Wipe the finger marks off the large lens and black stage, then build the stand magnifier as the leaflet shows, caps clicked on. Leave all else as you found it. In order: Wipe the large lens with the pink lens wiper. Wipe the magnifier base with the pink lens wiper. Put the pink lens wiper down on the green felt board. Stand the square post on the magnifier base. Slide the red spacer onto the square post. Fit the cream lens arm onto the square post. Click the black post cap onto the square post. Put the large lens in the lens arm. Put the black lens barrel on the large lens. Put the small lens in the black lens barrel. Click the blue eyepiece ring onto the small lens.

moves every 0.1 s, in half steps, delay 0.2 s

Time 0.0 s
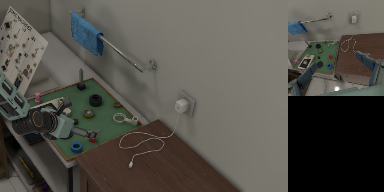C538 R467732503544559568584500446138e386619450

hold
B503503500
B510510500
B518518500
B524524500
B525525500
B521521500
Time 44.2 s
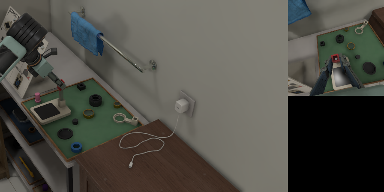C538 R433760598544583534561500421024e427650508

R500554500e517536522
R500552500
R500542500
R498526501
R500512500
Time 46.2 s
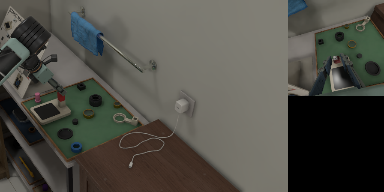C538 R433766598544583535561500421035e429654512

R536412495502512499500
R552422492502518499500
R570436486500524497500
R586456486502528496500
R593474485502530496503
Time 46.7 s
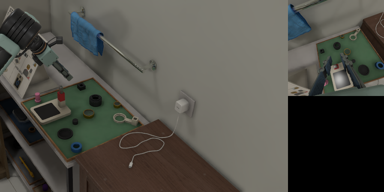C538 R442743596549582530552501415035e425643501

R598488484502532496500e518518506
R601496481500534494500e523526512
R601500481500534494500
R599502483500534494500
R599504483500532494500
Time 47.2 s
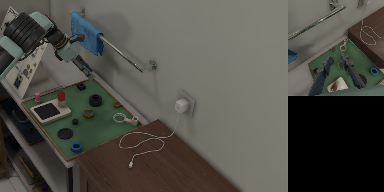C538 R468738592558580515525500403038e428646501

R598508484500532494500
R595516484499532493500
R590526485499530493503
R589540484500530494500
R580552486500528494500
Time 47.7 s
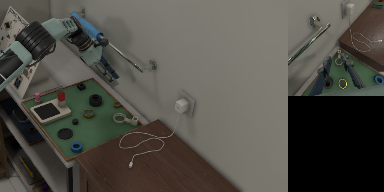C538 R494741587563578496494499400038e433656508

R569568488500524494500
R556580491500518494500
R542588493499512496500
R530594498500508497500
R518590500502506499500
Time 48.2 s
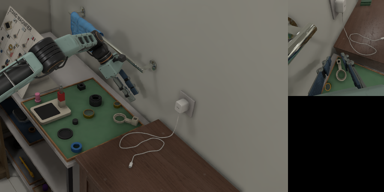C538 R513758583563575481472500404041e439675518

R509580498
R502560499
R500540500
R498516501
R498506501
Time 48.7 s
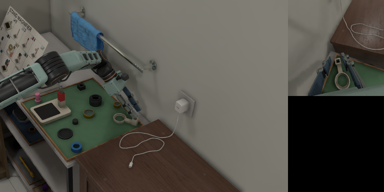C538 R517778583563575479468500405041e440691524

hold
hold
hold
hold
hold
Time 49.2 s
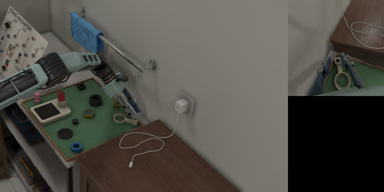C538 R517780583563575479468500405041e440692524

R499506498499502498497
R497514497
R499528498500502500500
R500534497
R500532497
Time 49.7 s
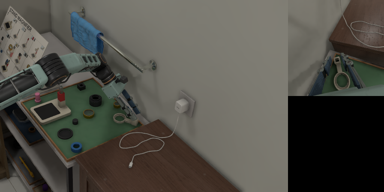C538 R516782583563574478467500405038e440693525

R500518500
R500508500
hold
hold
R502500499500500500477
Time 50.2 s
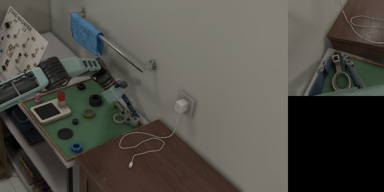C538 R516787582563575478467500406038e440697526

hold
hold
hold
hold
hold
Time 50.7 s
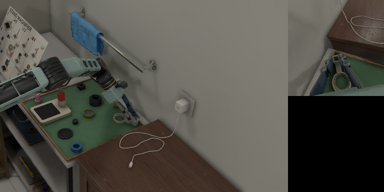C538 R517787582563575478467500406024e440697526

hold
hold
R500488500
R496474501
R480456504500494500500e504456483
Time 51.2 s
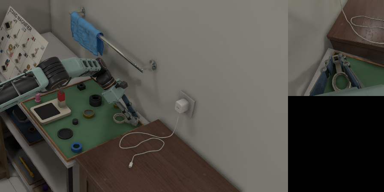C538 R517787582563575478467500406023e440697526

R460446509500484500500e505430472
R435446514500476500500e498414467
R419456517500470500500
R412462521500466503500
R409462521500466503500
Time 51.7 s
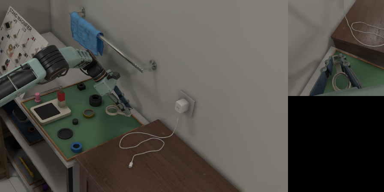C538 R506775584566574487481501402023e441683520

R409460521498468501500
R408460522498466501500
R411462519498466501500
R412462518501466502500
R411462519501466502500
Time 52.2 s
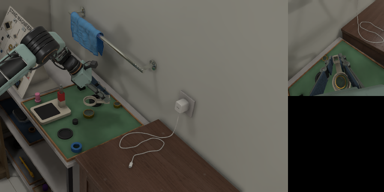C538 R481765590566574509513500401023e435663514

R411462519498466501500e477458477
R411462519498466501500
R412462521500466500500
R418464518500470500500
R427470516498472501500
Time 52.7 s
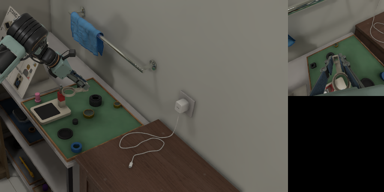C538 R457754595560574530544500410023e428650507

R445478513500480503500
R467486508501488502500
R485494505500494500500
R496498501
hold
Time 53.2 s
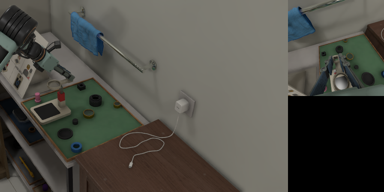C538 R442748598553574541560501420023e422642503

hold
hold
hold
hold
R493504498
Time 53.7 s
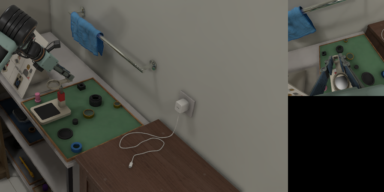C538 R441748599553574541561500420023e422642503

R483508499500498500500
R470514497
R462518496500498500500
R465516496e501508513
R476512497
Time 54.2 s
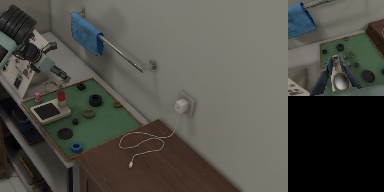C538 R437750598553574541561500421023e421642505

R489510499
R496510501
R500510500
R500512500
R500514500
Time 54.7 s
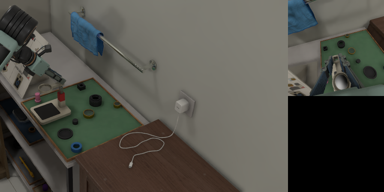C538 R432753598552574541562500421023e421644507

R500516500
R500516500
R499514498
R500508500
hold
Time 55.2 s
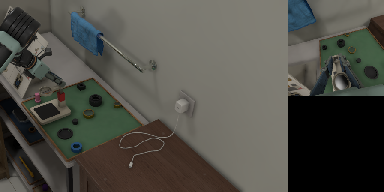C538 R432757598552575541562500421023e422646509

R500500500
hold
R500502500
R500512500
R500524500
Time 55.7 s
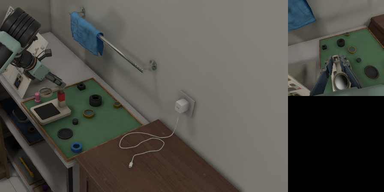C538 R432758598552574541562500421023e423647510

R500532500
R500530500
R500518500
hold
hold
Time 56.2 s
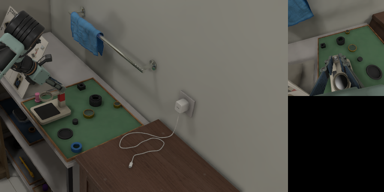C538 R432764598553574541562500421023e424651513

R499502498
R499500498500500500511
hold
hold
hold
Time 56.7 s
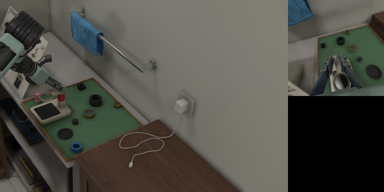C538 R432764598553574541562500421026e424651513

R500498500
R500488500
R500476500
R503458497
R509448492500496503503
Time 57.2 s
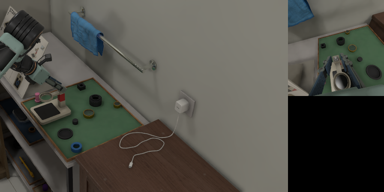C538 R432763598553574541562500421034e424650513

R529452469497490505500e499456429
R549470444494484508504
R562490431492480509500
R562506431491480508500
R555532436492482507500
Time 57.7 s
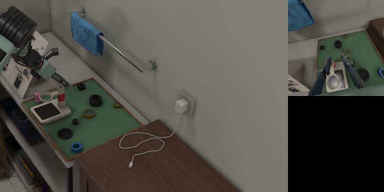C538 R440752589546578544568501427039e422640498

R548556445494484505500e542520463
R531578465495490504500e563548487
R512590484497496503500e573568508
R502588496
R502582499
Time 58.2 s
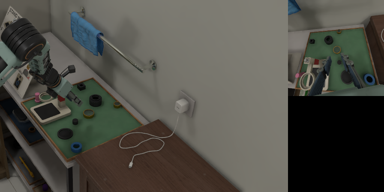C538 R452766575535582545578501437039e431642485

R498558501
R497536500
R499516498
hold
R500500500
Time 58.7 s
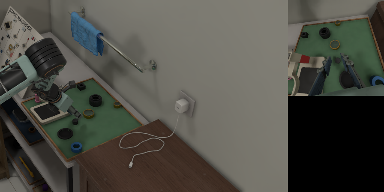C538 R452782575535583544578500437039e444658489

hold
hold
R500506500
R502512499
R502522499
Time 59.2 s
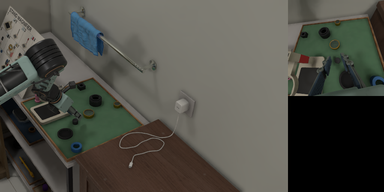C538 R452783575535583544578500437039e445659489

R499530498
R499528498
R500518500
R500508500
hold
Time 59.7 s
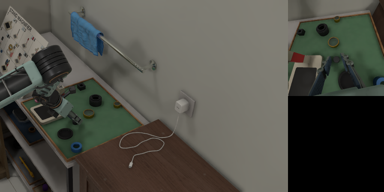C538 R452789575535583544578500437039e448664491

hold
R500500500500500500477
hold
hold
hold
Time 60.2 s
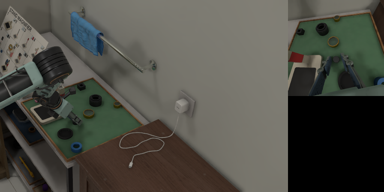C538 R452789575535583544578500437034e448665491

hold
hold
hold
hold
R500488500
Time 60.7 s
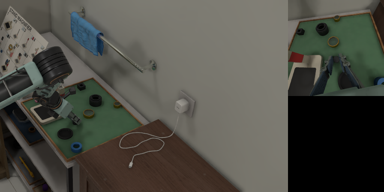C538 R452789575535583544578500437024e448666491

R500474500500500500490
R498454501
R497436505
R490422516500498500500
R484418527
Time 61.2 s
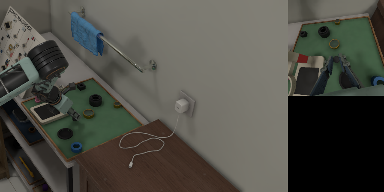C538 R452782575535582544578500437024e445660490

R479422540500496500500e441442509
R472428551e448456513
R467440560500496500500e459472523
R463448564500494500500e468484528
R465456560500494500500e478492524
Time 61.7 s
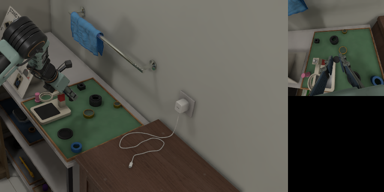C538 R446761585534582545579501439024e431644491

R468462554500496500500e487498522
R478472538
R486484523500498500500
R494492511
hold
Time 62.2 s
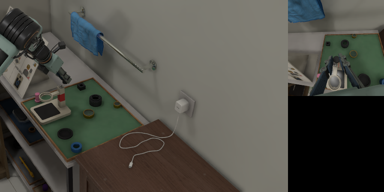C538 R438751599533583546582500442024e425641497

hold
hold
hold
hold
hold
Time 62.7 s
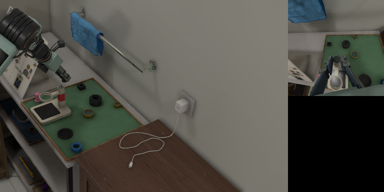C538 R437751600532582547582500443024e425641497

R492506497
R485510492
R481512490
R481512493
R489512496
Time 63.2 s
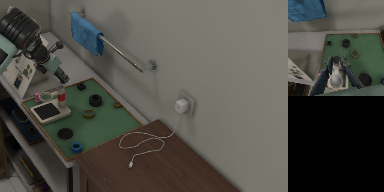C538 R435752598532582547582500443024e424641498

R496512498
R500512500
R500514500
R500512500
R500510500
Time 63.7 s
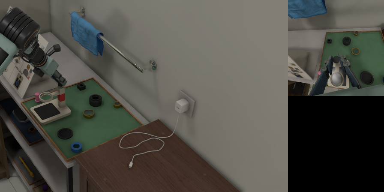C538 R433756598532583546582500443024e424642499

R500508500
R500506500
R499504498
hold
R500504500
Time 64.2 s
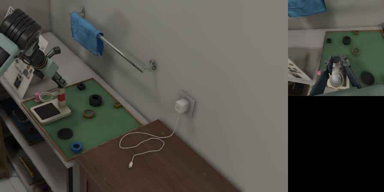C538 R433757598532582547582500443024e425643500

hold
hold
R500510500
R500514500
hold
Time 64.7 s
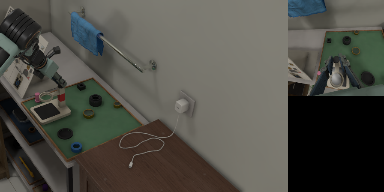C538 R433757598532582547582500443024e425643500

hold
R500518500
R500522500
hold
hold
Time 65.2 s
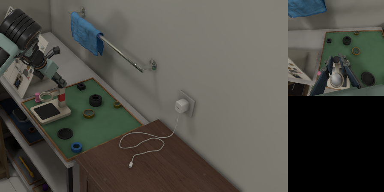C538 R433758598533582547582500443024e425643501

hold
R502510499
R502502499498500501511
hold
R500500500
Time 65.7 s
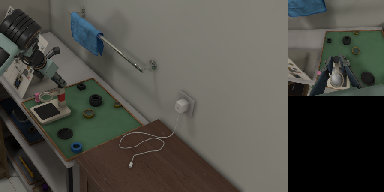C538 R433758598533582547582500443024e425643501

hold
hold
R500490500
R502476499
R506456498
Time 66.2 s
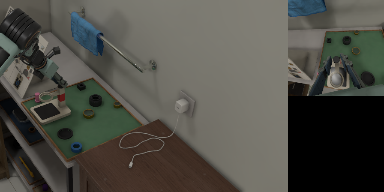C538 R433758598532582547582500443035e425643501

R517444496500502500511
R546452489498504501500e500484460
R572470482498504501521e517498461
R589490478500506500500e525506468
R591504477500506500510
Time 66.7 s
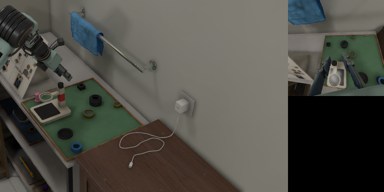C538 R440746596533583546581500441047e422638494

R585524479500506500500
R576546481502506499504
R555568487502504499500
R530584492e538544522
R511592498500502500500e539552530
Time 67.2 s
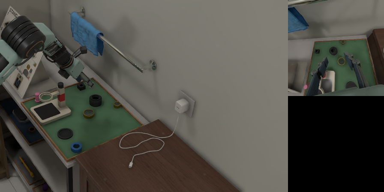C538 R462752590535582544578500437066e430642489

R502592499e539556530
R499586498e539560524
R497578500
R500556500
R500534500
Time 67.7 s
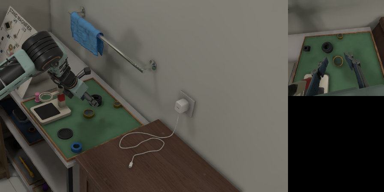C538 R465776590535583544577501437066e441656495

R500514500
R500504500
hold
hold
hold
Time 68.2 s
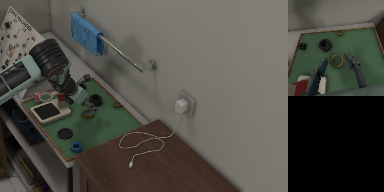C538 R465783590536583544577501436066e445663497

hold
hold
R500506500
R500512500500500500497
R500520500
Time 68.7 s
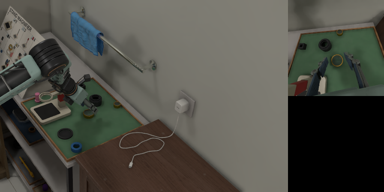C538 R465783590535583544577501436066e445663497

R500526500
R500522500
R500514500
R500506500
hold
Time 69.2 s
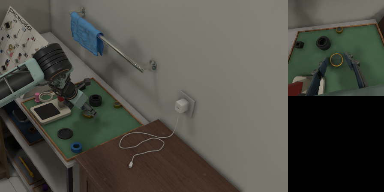C538 R465788590535583544577501436063e447667498

hold
R500500500500500500480
hold
hold
hold
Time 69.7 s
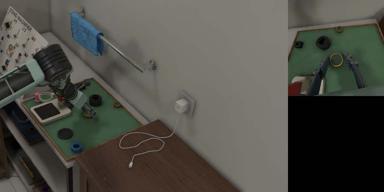C538 R465789590536583544577500436052e447668498

hold
R500500500500500500493
R500500500500500500504
hold
hold
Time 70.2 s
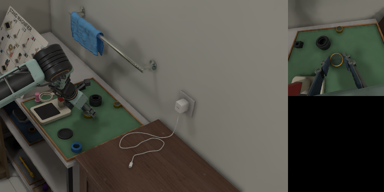C538 R465789590536583544577500436049e447668499

hold
hold
R500488500
R500470500
R500444500
